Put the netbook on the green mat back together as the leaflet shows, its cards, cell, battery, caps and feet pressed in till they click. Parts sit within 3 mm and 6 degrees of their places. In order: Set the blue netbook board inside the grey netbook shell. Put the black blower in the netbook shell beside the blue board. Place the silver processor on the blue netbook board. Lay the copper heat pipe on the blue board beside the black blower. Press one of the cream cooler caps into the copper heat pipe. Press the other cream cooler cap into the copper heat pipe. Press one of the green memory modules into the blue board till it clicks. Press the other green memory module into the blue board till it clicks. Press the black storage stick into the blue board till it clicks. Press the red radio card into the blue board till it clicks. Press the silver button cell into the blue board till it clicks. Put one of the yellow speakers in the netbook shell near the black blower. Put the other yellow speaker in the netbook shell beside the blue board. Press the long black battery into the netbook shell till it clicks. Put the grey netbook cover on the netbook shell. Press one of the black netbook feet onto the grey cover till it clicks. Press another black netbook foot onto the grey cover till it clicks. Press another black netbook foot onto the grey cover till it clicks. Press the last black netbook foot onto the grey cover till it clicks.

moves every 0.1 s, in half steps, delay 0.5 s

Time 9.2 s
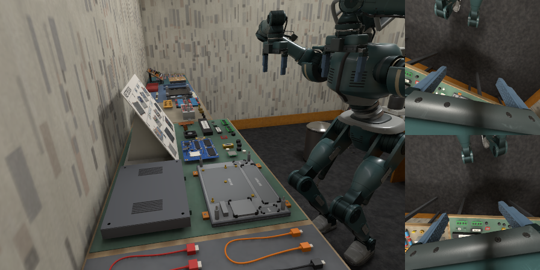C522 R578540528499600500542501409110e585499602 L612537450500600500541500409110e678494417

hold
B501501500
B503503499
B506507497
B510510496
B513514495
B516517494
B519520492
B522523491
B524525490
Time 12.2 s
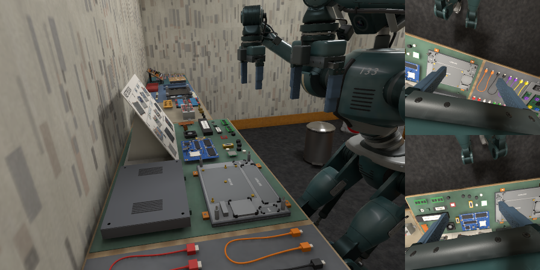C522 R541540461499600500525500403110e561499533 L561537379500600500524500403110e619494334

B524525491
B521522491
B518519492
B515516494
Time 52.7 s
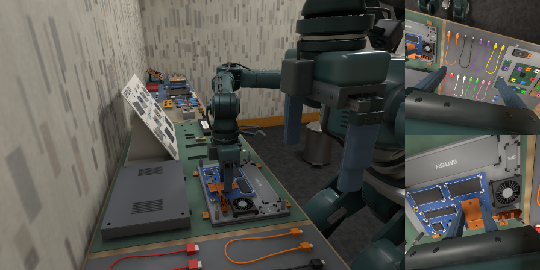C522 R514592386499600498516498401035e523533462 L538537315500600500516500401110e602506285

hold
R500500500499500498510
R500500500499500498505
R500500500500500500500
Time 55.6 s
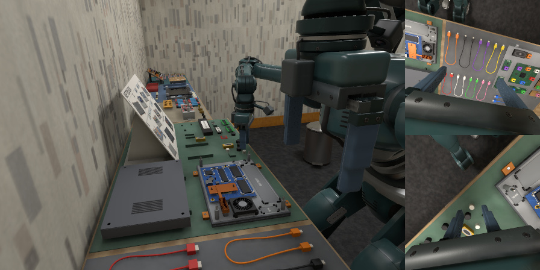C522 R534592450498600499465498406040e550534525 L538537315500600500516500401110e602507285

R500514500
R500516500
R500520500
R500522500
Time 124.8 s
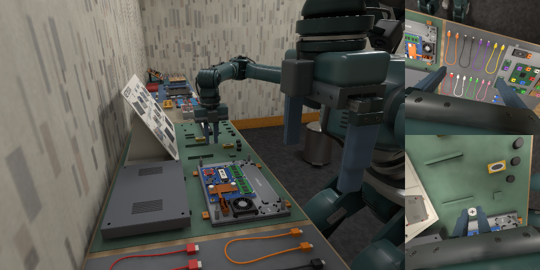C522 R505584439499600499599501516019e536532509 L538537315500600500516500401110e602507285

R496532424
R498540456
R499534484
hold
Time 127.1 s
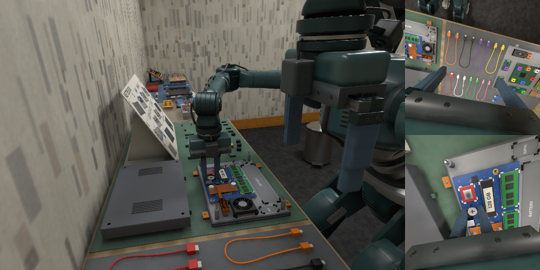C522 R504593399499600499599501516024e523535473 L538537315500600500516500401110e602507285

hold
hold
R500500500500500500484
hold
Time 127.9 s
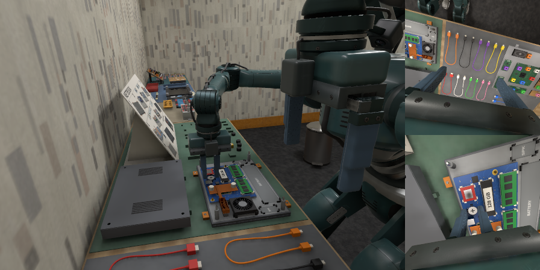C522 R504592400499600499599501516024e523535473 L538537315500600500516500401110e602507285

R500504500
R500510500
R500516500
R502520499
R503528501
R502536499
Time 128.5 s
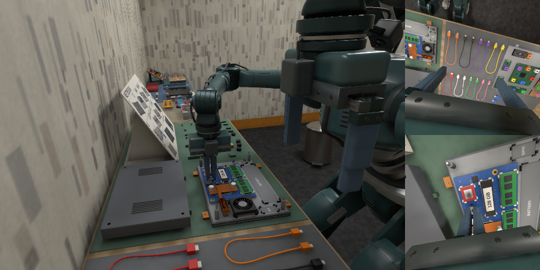C522 R504592399499600499599501516005e523535473 L538537315500600500516500401110e602507285

R500540500
hold
hold
hold
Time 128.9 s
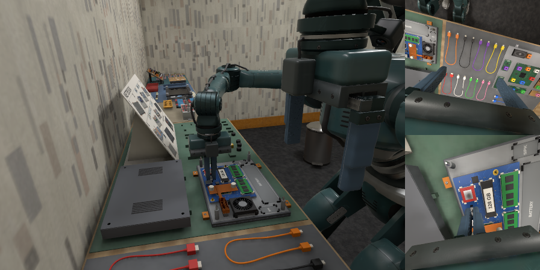C522 R504593400498600498599502516005e523535473 L538536316500600500516500401110e602507285

R502528499
R502506499
R502496499e501490502
R502494499
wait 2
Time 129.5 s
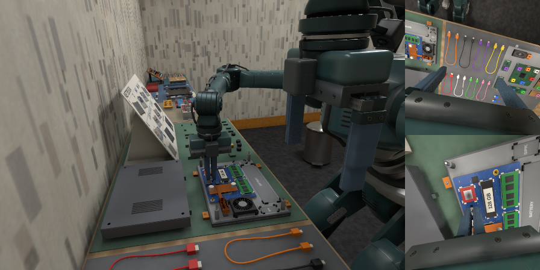C522 R504593400498600498599502516005e523536473 L539536316500600500516500401110e602507285

hold
R501482509500500500527
R503468519500504500500
R510470541500516500500
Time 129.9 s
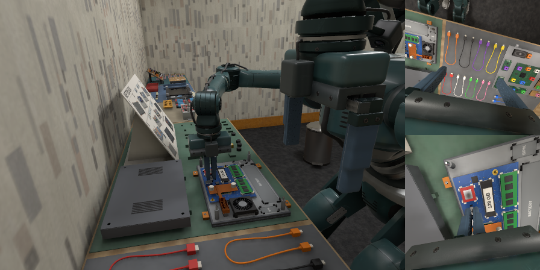C522 R504593399499600499599501516005e523535473 L538537315500600500516500401110e602507285

R518486557500530500500
R519494562500536500500
R515498557500538500500
R515500552502538499500
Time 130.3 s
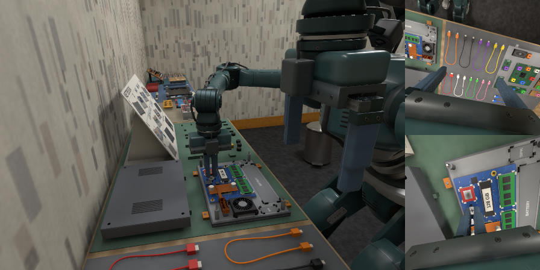C522 R504590401499600499599501516012e523534474 L538537315500600500516500401110e602507285

R514500551502538499500
R513500546500538500500e518494546
R513500546500538500500e519492545
R512500545500538500500
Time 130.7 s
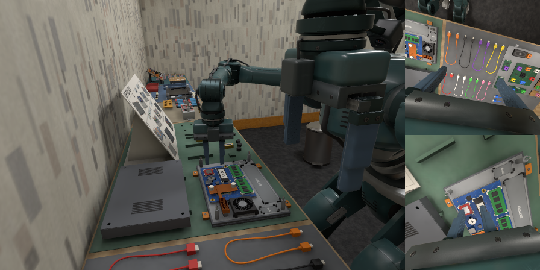C522 R507587412499600498600501495032e526532485 L538537316500600500516500401110e602507285

R511500543500538500500
R511500543500538500500
R513500542502538499500
R512500545502538499500
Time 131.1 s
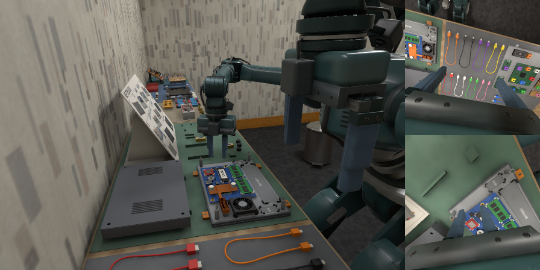C522 R510587422498600498595501468032e529532495 L538536315500600500516500401110e602507285

R511500543500538500500
R512500545500538500500
R514500543500536500500
R513500546500538500500
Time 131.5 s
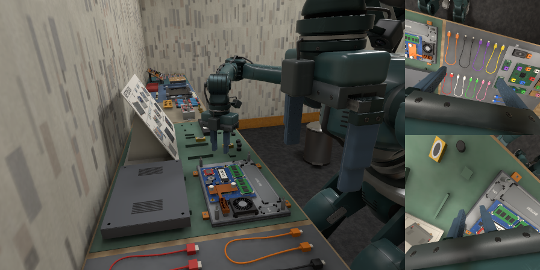C522 R512587431498600499582501443032e533531504 L538537315500600500516500401110e602507285

R513500546500538500500
R514502548500538500500
R515502552502538499500e541500540
R517504558502538499500e547500543
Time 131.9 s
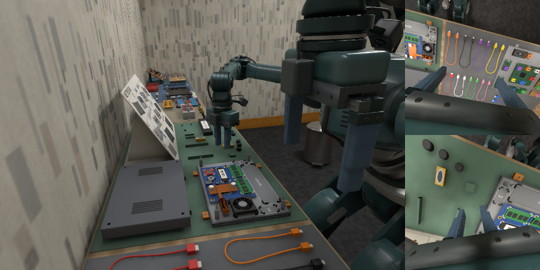C522 R515587441498600499563500423032e539532512 L538537315500600500516500401110e602507285

R517506558500534500500
R515518552500526500500
R512526540500514500500
R507520522500506500500
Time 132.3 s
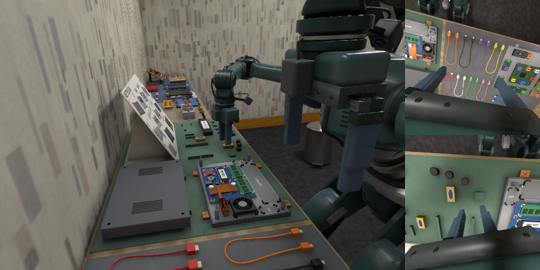C522 R518587451498600499540500408032e546533520 L538537315500600500516500401110e602507285

hold
R500500500
hold
hold
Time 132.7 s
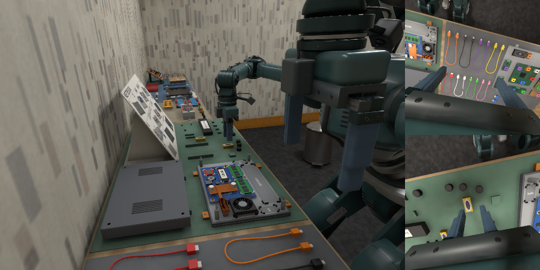C522 R521590462498600499519500402032e556534529 L538536316500600500516500401110e602507285

R498508501
R498518501
R498526501
R500526500
R500520500
R500514500
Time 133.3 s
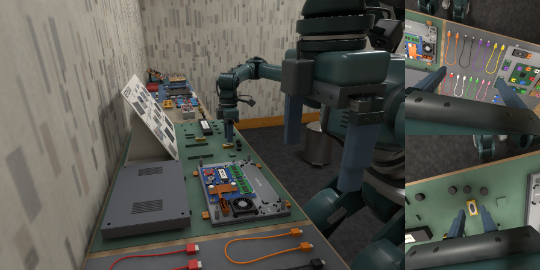C522 R521591464498600499517500401032e558535531 L538537315500600500516500401110e602507285

R500508500
hold
hold
hold
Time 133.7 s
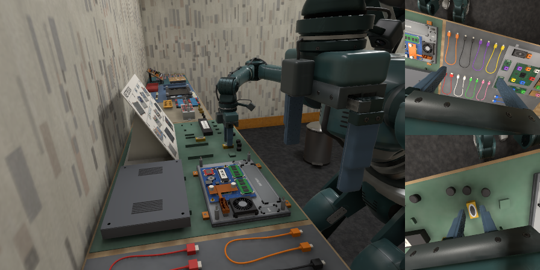C522 R521596464498600499517500401032e558537531 L538537315500600500516500401110e602507285

R500498500500500500483
hold
R500500500
hold
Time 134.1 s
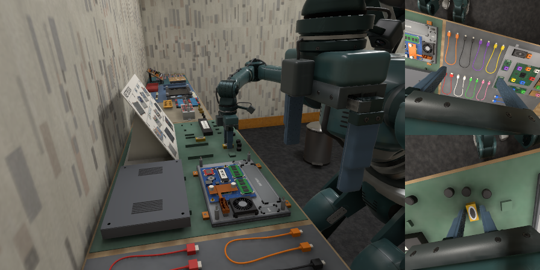C522 R521598464498600499517500401032e558537531 L538537315500600500516500401110e602507285

hold
hold
R499490498500500500496
R501472497
R502454482
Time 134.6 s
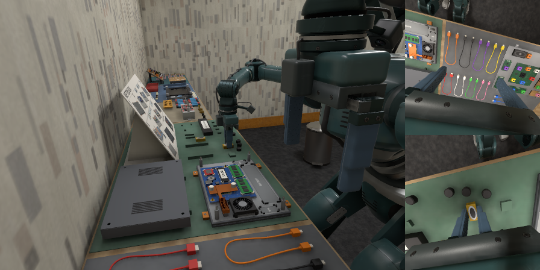C522 R521598464498600499517500402019e558537531 L538537315500600500516500401110e602507285

R508446454
R511452426e443468453
R517470408
R517486398
R517496394
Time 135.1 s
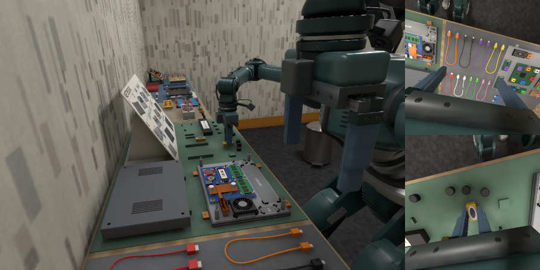C522 R521594464498600499517500401019e558537531 L538537315500600500516500401110e602507285

R517500391
R518500395e441482402
R518500393500502500500
R517500394
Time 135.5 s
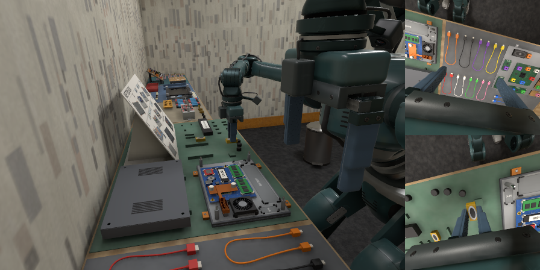C522 R524585448498600500517500402019e548531522 L538537315500600500516500401110e602507285

R518500393
R518500393
R517500391
R517502394e489496395
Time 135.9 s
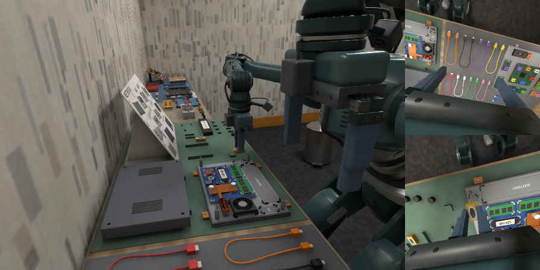C522 R528585425498600500517500401019e533528503 L538537315500600500516500401110e602507285

R517502394e498494394
R517502391e505498394
R516508396e511506400
R514516405e515514409
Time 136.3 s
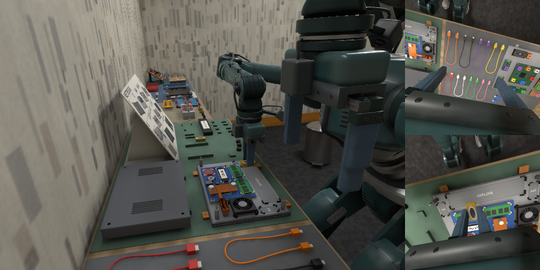C522 R532585402499600500516500401019e525527480 L538537315500600500516500401110e602507285

R511526426e515516431
R506534458498500501500
R501530483
R499516496
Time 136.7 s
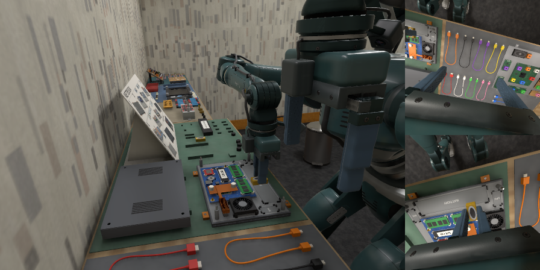C522 R536586380499600500516500401019e525526457 L538537315500600500516500401110e602507285

hold
hold
hold
hold
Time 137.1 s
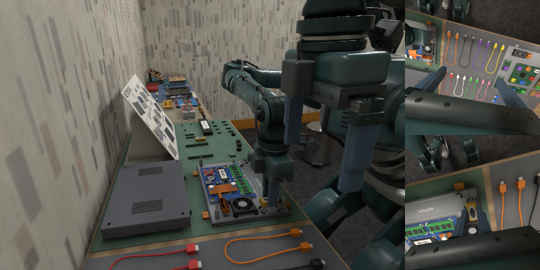C522 R538591366499600499516500401019e527529442 L538537315500600500516500401110e602507285

R500502500
R500504500
R500506500
R503506501
R503506501
R500506500
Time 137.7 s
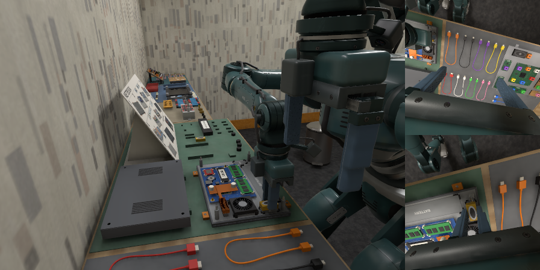C522 R538593366499600499516499401019e527530441 L538537315500600500516500401110e602507285

hold
R500504500
R500504500
hold
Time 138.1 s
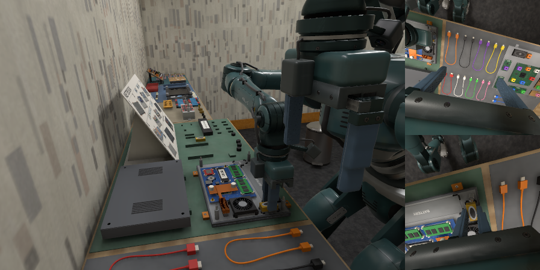C522 R539594366499600499516499401019e527531441 L538537315500600500516500401110e602507285

hold
R500504500500500500510
R500504500500500500507
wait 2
R498488501
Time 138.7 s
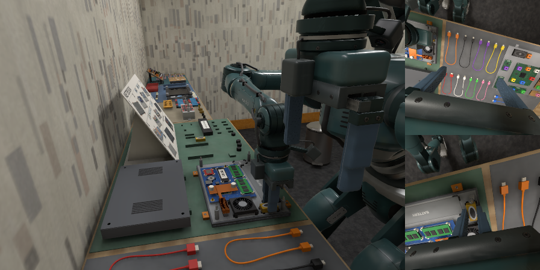C522 R539594366499600499516499401019e527531441 L538537315500600500516500401110e602507285

R498472504
R492462524
R481466555
R470476582
